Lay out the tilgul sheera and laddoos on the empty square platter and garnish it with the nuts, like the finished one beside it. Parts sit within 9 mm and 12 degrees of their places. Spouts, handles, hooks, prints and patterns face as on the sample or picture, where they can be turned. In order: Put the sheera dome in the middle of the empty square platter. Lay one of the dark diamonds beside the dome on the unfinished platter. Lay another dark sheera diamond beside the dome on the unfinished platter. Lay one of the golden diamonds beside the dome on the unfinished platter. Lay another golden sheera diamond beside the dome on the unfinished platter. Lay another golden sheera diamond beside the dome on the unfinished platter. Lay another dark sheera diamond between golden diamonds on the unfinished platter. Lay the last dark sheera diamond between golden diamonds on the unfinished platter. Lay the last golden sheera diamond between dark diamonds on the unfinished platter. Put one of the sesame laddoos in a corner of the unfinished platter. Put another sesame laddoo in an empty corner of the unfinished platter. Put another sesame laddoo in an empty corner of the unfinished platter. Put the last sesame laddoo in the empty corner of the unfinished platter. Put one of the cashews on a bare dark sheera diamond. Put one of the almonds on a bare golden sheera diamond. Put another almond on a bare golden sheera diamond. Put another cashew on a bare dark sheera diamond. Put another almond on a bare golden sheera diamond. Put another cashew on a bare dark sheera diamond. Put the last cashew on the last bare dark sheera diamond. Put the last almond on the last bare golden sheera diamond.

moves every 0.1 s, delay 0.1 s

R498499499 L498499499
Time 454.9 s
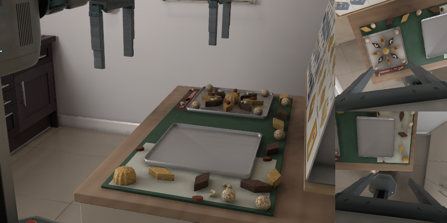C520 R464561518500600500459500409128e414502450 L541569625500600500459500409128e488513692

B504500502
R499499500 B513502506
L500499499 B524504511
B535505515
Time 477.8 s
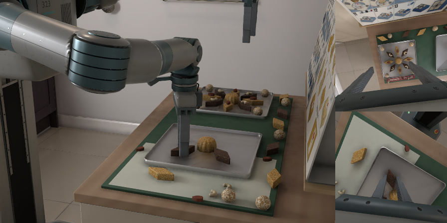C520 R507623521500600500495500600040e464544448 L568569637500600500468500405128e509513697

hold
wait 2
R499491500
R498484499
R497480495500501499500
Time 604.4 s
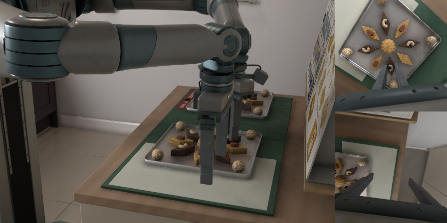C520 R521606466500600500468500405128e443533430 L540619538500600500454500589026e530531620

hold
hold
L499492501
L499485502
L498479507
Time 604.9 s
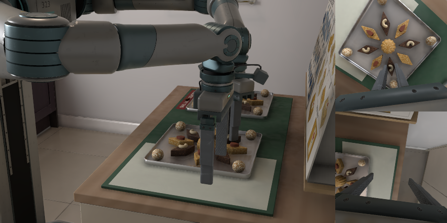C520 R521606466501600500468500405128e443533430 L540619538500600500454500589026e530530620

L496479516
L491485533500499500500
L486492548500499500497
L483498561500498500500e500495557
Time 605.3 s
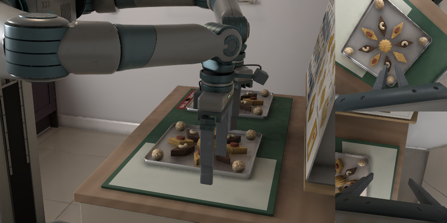C520 R521606466500600500468500405128e443533430 L539612542500600500454500589026e531526626

Re503504503 L481499567e496493564
L480499570500498501500
L480500571500498501500
R500498500500500500500 L480499570
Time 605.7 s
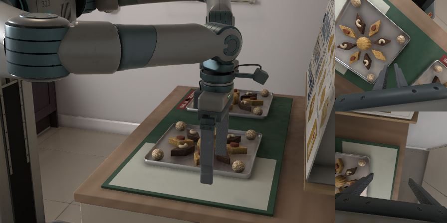C520 R521606467500600500468500405128e443533430 L533612565501600500452501588023e530524648

L480499570501498501500
L480499570501498501500e476498565
R499499501 L480500570501498501500
L480500570501498501500
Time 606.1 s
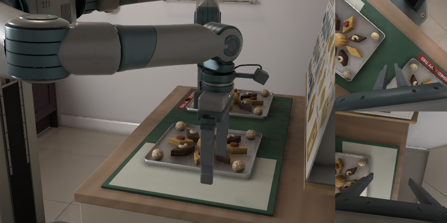C520 R521606466500600500468500405128e443534430 L526612591501600499450501587023e523524674

L480499570501498500500
L480499569501498500500
L480501567501498500500e453506559
L482506560e454508552
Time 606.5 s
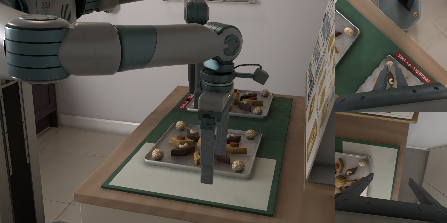C520 R521606467500600500468500405128e443534430 L520612616501600500448501585023e510525699

L484511550500499501500e459508541
L489516533e474509524
L494517517e488508511
L498512506501499500500
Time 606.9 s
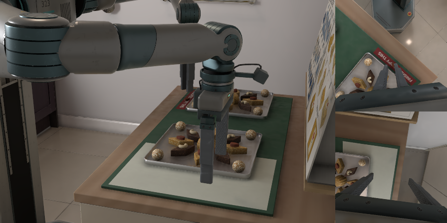C520 R521606467500600500468500405128e443533430 L515615635500600499447501585023e494528716

hold
hold
hold
hold
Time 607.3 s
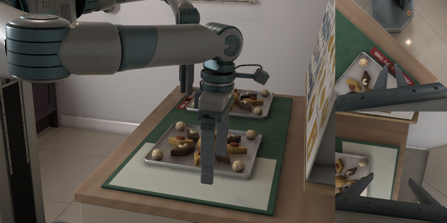C520 R521606467500600500468500405128e444534430 L514619637500600500446500584023e493530716

hold
L500499499
L499499498
hold
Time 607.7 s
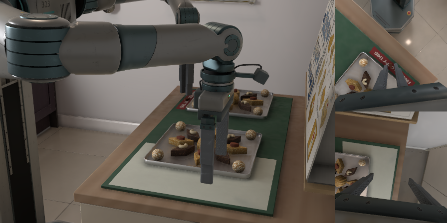C520 R521606467500600500468500405128e443534430 L515619636500600500446500584023e493530716

hold
hold
L499503500
L499508500500499500500
L499512500
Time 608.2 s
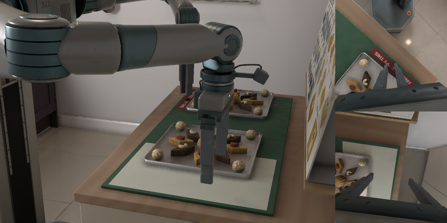C520 R521606467500600500468500405128e443534430 L514619636500600500446500584023e494530716

L499513500
L499510500
L499507500500500499497
hold
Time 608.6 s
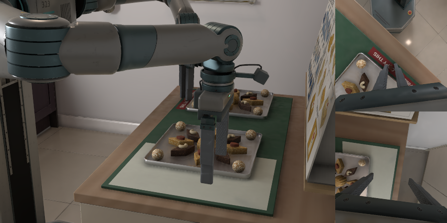C520 R521606467500600500468500405128e443534430 L514623636500600500445500584023e495532715

L499501500500500500497
L499500500
L499500500500500500497
hold
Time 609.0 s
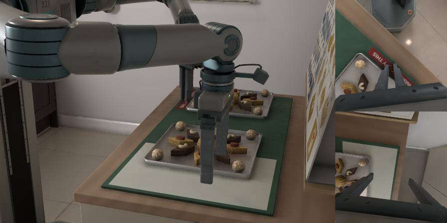C520 R521606467500600500468500405128e443534430 L514624636500600500445500584017e495532715

L499499500500500500497
hold
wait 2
L499490500
L499481499
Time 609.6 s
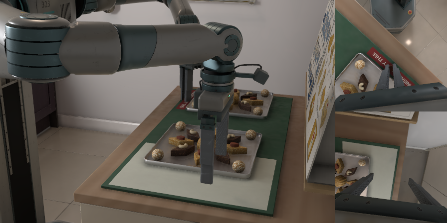C520 R521606467500600500468500405128e443534430 L514625636500600500445500584013e495532715

L499472497
L500470492500499500500
L503476477500495500500
L507486460500491500500e536487466
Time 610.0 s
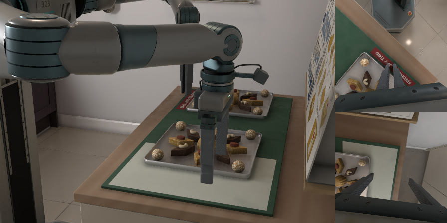C520 R521606467500600500468500405128e443534430 L514617635500600500445500583013e494530716

L510494444500488500500
L511498434500486500500
L511499429500485500500
L511499427500485500500
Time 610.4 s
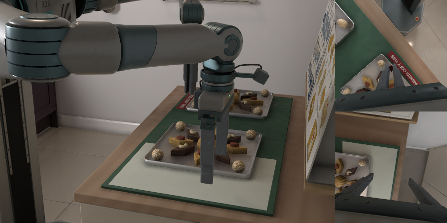C520 R521606467500600500468500405128e444534430 L518613618500600500434500575013e509526700

L511499428500485500500e540498426
L512499428499485499500e533498428
L512500428499485499500e527499429
L512501428499485499500
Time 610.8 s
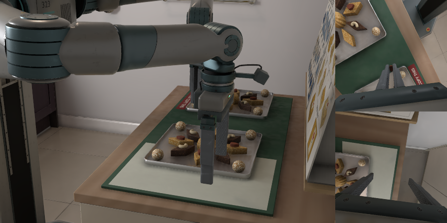C520 R521606467500600500468500405128e443534430 L522613591500600501421499561013e524525673

L512502428499485500500
L512502429499485500500
L511502433499485499500
L510502440499487499500e505506439
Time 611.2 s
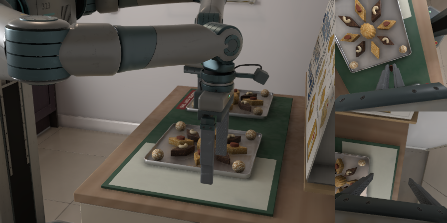C520 R521606466500600500468500405128e443534430 L526614565499600501411499545013e530526647

L507502456499490499500e501504455
L505501474499494499500
L502502490
hold
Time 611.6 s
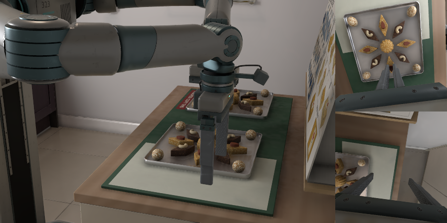C520 R520607466500600500468500405128e443534430 L528615547500600501405500533013e531528630

L500499501
hold
hold
hold
hold
